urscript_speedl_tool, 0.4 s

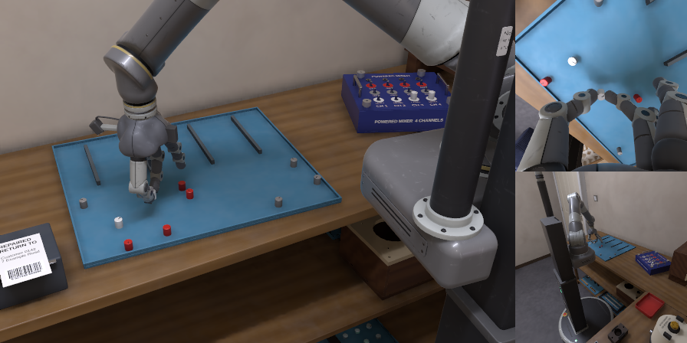R -211 681 981, 0 100 5, 20 -5 98, 10, tips 0 -18 175, 30 96 175, 0 16 177, -30 100 174. Base. Camera 1549, 0 55 84, 100 0 0

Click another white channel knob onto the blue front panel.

speedl(in_tool([-0.267, 0.086, -0.017, 0.01, 0.00, 0.04]), a=5)
rq_move(255)
set_thumb([0.000, 0.000, 0.000])
set_index([0.000, -0.002, 0.002])
set_middle([0.000, 0.000, 0.000])
set_ring([0.000, -0.006, 0.003])
set_base([0.000, 0.000, 0.000])
